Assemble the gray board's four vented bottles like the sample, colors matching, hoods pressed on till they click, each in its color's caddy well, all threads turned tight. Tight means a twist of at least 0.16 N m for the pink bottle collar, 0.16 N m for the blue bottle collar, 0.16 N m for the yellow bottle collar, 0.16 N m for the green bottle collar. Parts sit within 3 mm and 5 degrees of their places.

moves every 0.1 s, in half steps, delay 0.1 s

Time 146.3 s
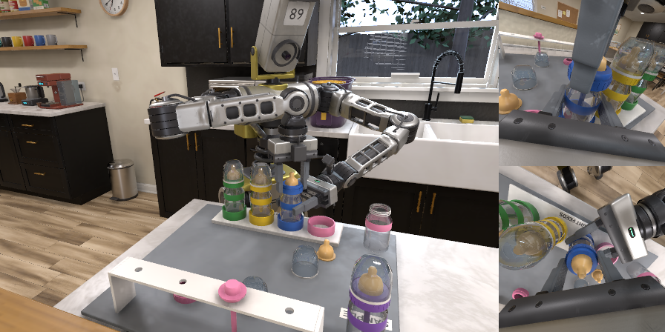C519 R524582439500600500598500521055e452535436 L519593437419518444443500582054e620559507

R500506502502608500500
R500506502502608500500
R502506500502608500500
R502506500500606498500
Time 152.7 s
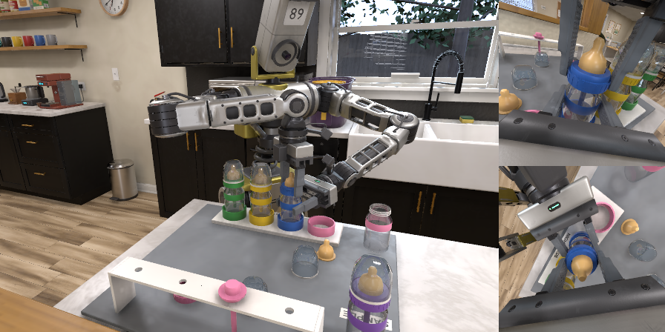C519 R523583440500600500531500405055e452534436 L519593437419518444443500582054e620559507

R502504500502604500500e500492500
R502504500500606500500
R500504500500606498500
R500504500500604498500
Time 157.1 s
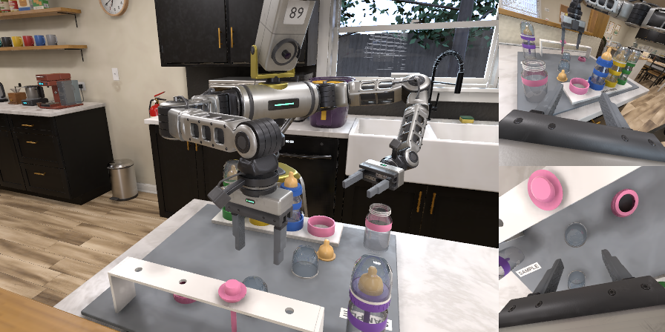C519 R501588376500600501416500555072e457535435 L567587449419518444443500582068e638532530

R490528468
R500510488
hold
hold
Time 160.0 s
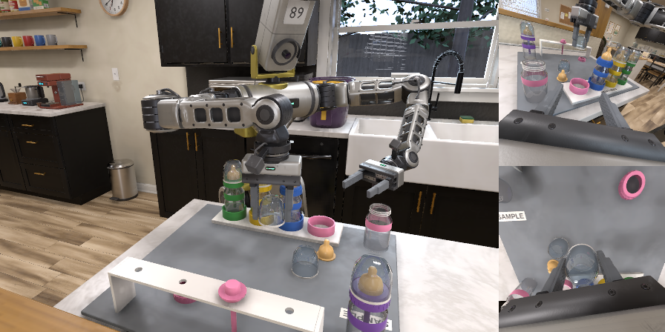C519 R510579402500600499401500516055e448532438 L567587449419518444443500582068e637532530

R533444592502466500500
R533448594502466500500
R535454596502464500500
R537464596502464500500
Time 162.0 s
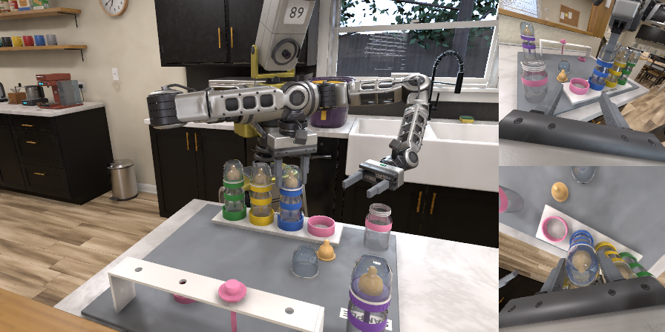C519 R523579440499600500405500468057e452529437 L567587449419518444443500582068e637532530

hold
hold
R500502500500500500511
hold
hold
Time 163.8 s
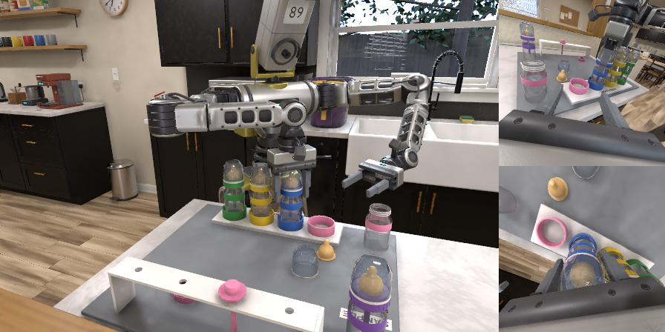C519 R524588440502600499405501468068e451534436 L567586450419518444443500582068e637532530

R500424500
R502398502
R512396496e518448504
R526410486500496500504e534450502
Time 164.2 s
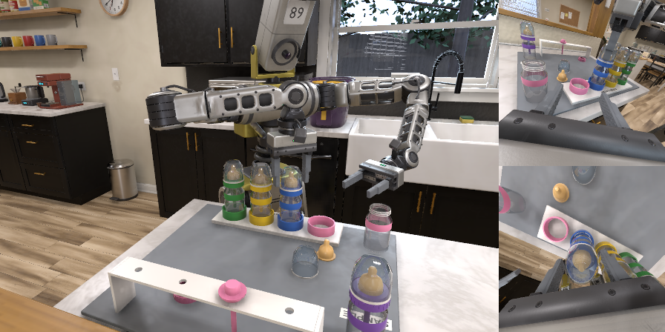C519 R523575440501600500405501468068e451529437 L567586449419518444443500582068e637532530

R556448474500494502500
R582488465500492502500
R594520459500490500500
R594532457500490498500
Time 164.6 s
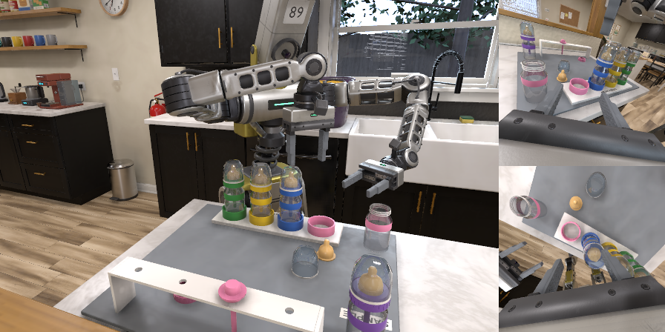C519 R534563435500600500406500465072e464522436 L567586449419518444443500582068e637532530

R592540457498490498500
R590546459498490500500
R590550459498490500500
R586550459498492498500
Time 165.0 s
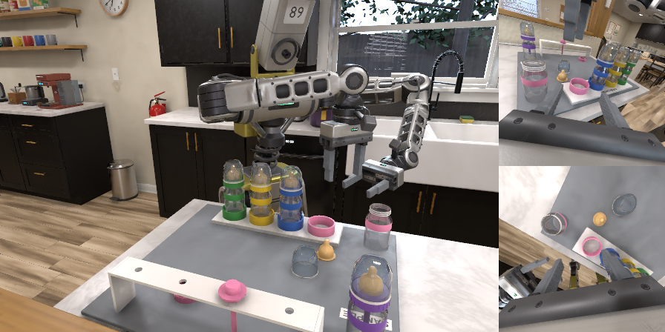C519 R554570426500600500409500458072e483525437 L567586449419518444443500582068e637532530

R576546465498492498500
R560538472498494500500
R534524484498496500500
R512510492
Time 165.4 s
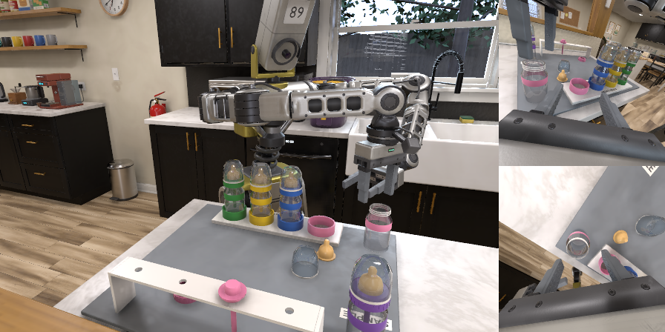C519 R570579418500600500412500453072e502530442 L567587449419518444443500582068e637532530

hold
hold
R502522500
R500544500
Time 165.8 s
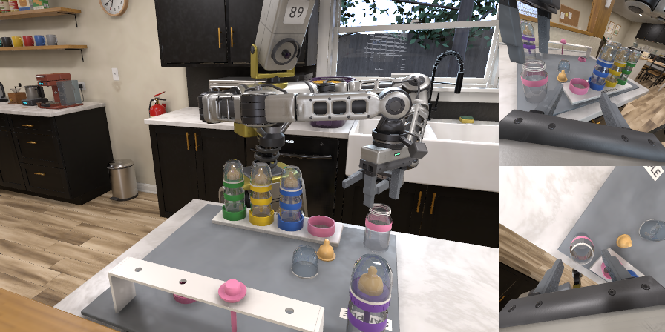C519 R572580418500600500412500452072e504531443 L567586449419518444443500582068e637532530

R498560500
R500564498
R500558500
R500544500
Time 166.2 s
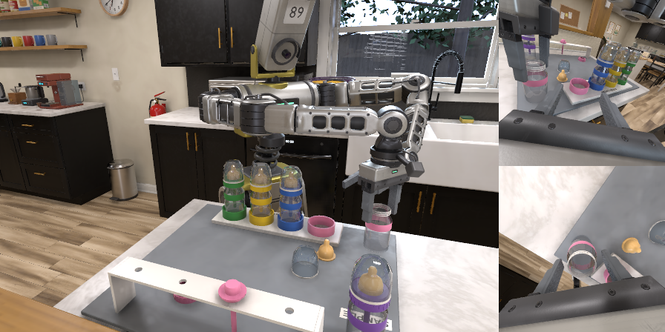C519 R572592417500600500412500452072e504536442 L567587449419518444443500582068e637532530

R500524500
hold
hold
R500500500500500500479
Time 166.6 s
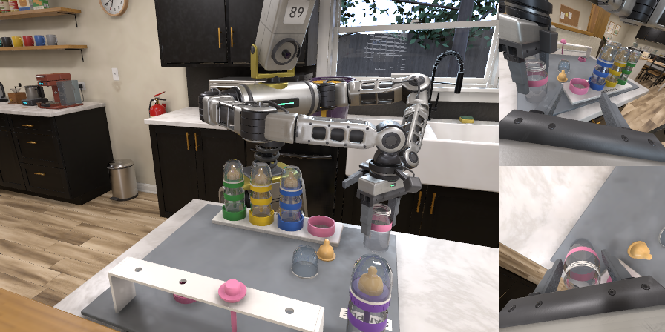C519 R572598417500600500412500452072e504539442 L567587449419518444443500582068e637532530

hold
hold
hold
hold
R500500500502500500495
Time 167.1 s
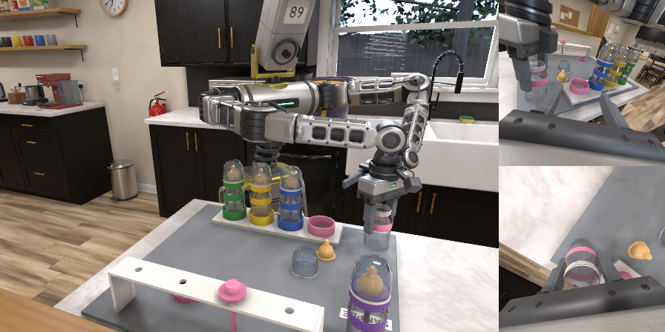C519 R572598417500600500412500452054e504539442 L567587449419518444443500582068e637532530

hold
hold
hold
R496470502500498500500
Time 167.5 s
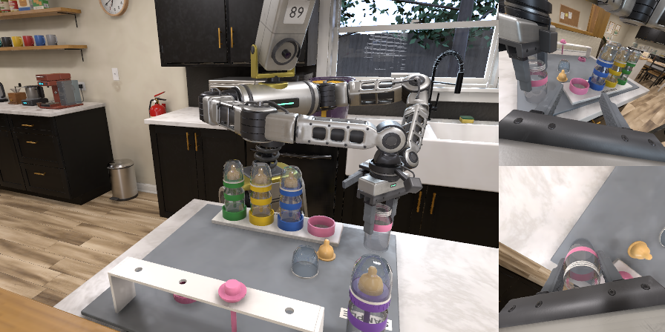C519 R572598417500600500412500452054e504539442 L567587449419518444443500582068e637532530

R488440506500494500500
R466432518500484500500
R444448530500472500500
R430468534500464500500
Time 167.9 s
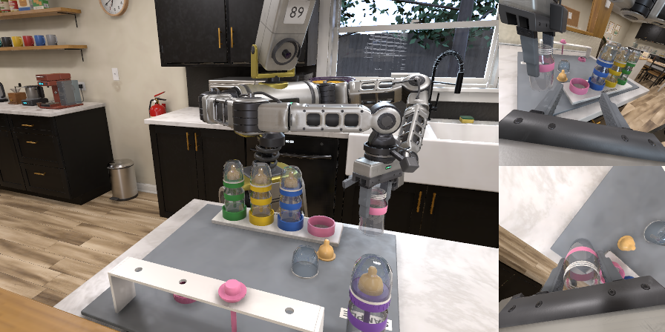C519 R567587420500600500417500445054e499534440 L567587449419518444443500582068e637532530

R428486536500462500500
R428500536502462500500
R430506536502464500500
R438510532502468502500
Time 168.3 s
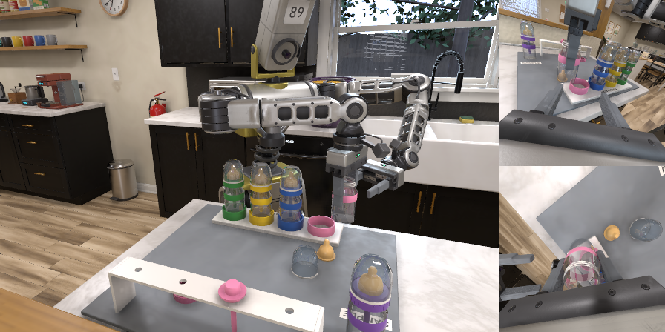C519 R552584428501600500435500424054e481532435 L567587449419518444443500582068e637532530

R450512526500474502500
R472508516500484502500
R490504506
hold
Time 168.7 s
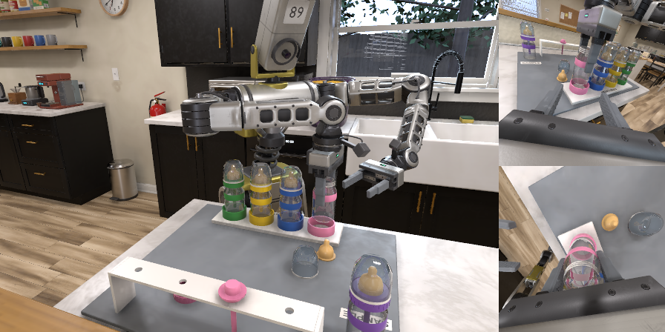C519 R543586432500600500448500415054e471533434 L567587449419518444443500582068e637532530

hold
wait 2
R496516498
R494534498
R496542498
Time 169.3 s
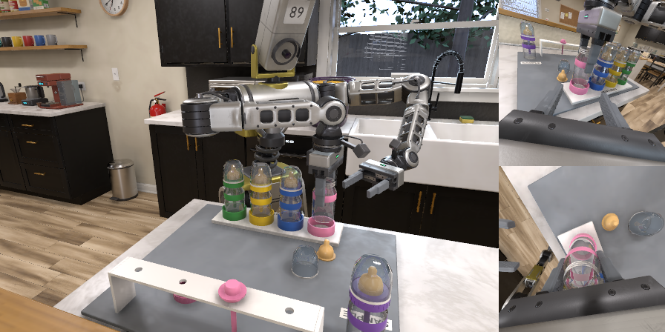C519 R543587432500600500448500415054e470534434 L567587449419518444443500582068e637532530

R500538500500500498512
R500524500
hold
hold
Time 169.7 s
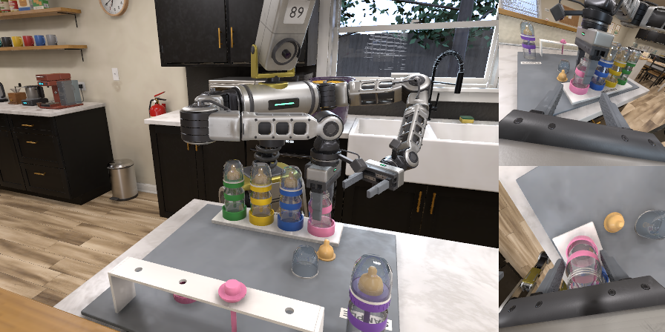C519 R542595432501600500448500415066e470538434 L567587449419518444443500582068e637532530

hold
hold
hold
hold
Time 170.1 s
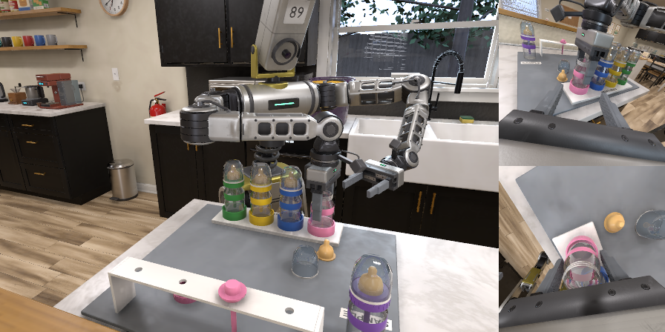C519 R542595432501600500448500415066e469538434 L567587449419518444443500582068e637532530

hold
R500494500
R500468500
R498438498
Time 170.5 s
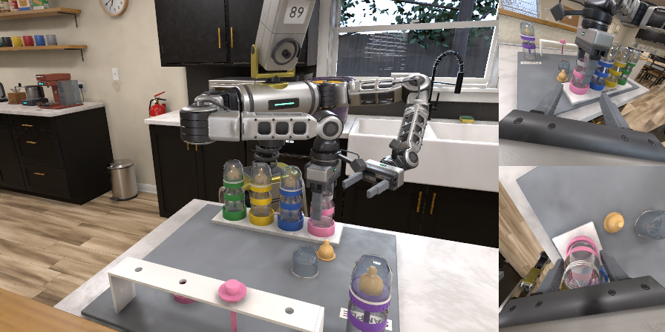C519 R542594432501600500448500415066e469538434 L567587449419518444443500582068e637532530

R494412492e494454504
R486404480498502498475e486450506
R470420452496506492500
R454446426494510488500
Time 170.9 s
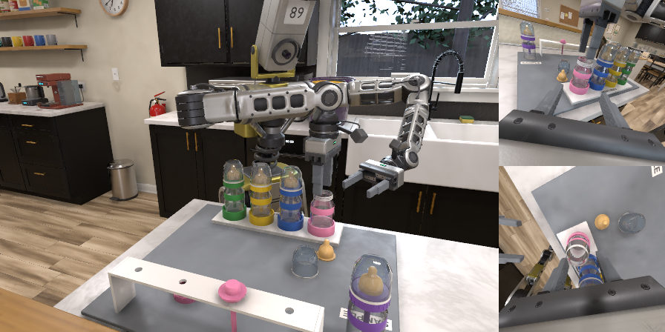C519 R540575429502600499447500415041e468529435 L567587449419518444443500582068e637532530

R443470412492512488500
R441484408490512486500
R441492406488512486500
R441498404488512486500
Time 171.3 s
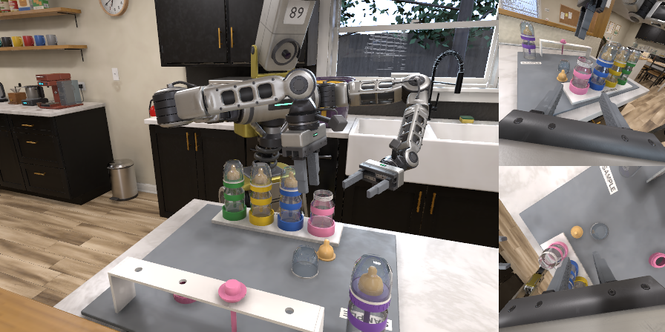C519 R528569410512599492440501420041e455528436 L567587449419518444443500582068e637532530

R441504404488512488500
R441506404488512488500
R441508406488512488500
R441512406488512486500
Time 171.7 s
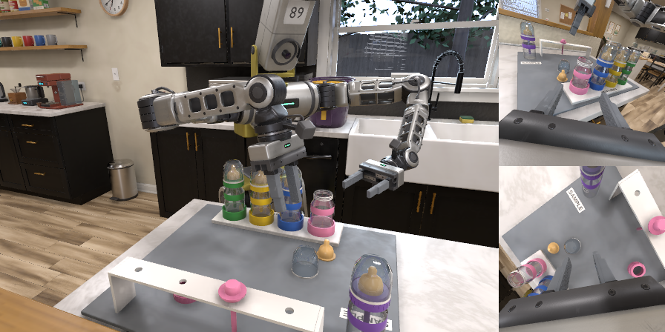C519 R515570389520596482433500426041e446531438 L567587449419518444443500582068e637532530

R439514406488512488500
R439514406488512488500
R441514406486512488500
R443516408486512488500
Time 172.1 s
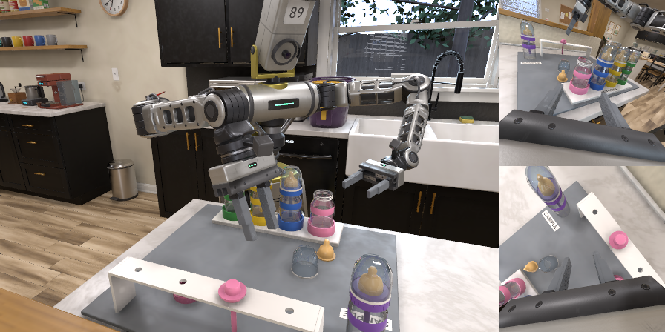C519 R502573369527592472427501432041e442535439 L567587449419518444443500582068e637532530

R449516418488512490500
R458514434490510494500
R478508462492506496500
hold
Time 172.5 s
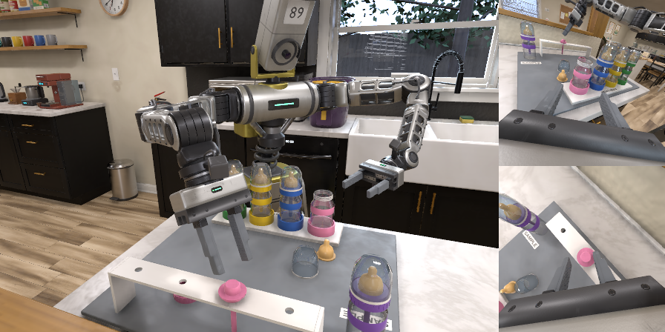C519 R491576353530588463422501438041e444537438 L567587449419518444443500582068e637532530

R502500498
hold
hold
R502514500500498500500
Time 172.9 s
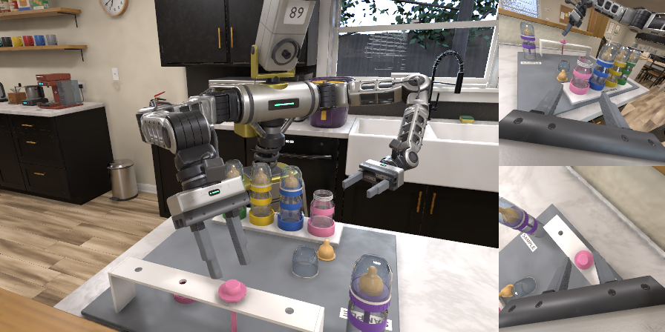C519 R491576352531587462421500438041e444538438 L567587449419518444443500582068e637532530

R502528500
R502536500
R500534502e498504500 Le500500500
R500520500500500502500
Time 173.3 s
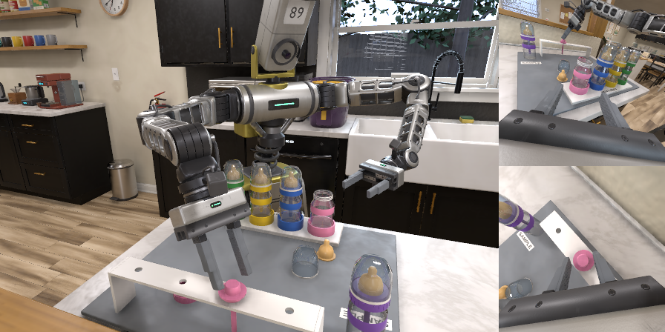C519 R491582352531587462422500437041e444540438 L567587449419518444443500582068e637532530

hold
hold
R500500502500500500479
hold
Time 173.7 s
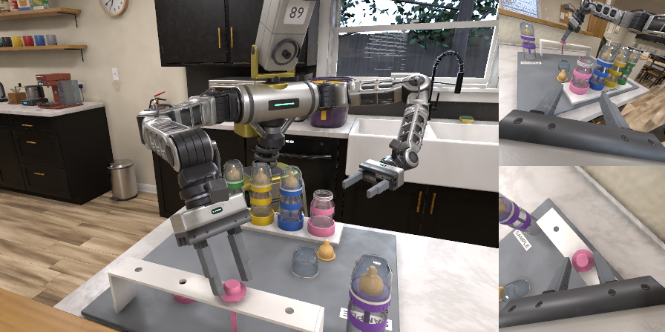C519 R491583352530587462422500437040e444540438 L567587449419518444443500582068e637532530

R500500500
hold
hold
R500500500500500500495
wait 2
R500470500
